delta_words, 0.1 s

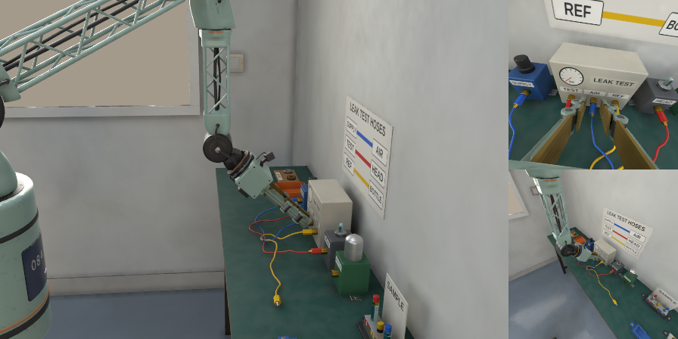R 147 642 1437, 73 68 6, 8 -1 -100, 36. Base. Camera 708, 0 32 95, 100 -1 0

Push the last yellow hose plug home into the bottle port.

R left 1 up 1 close 1 B500500500
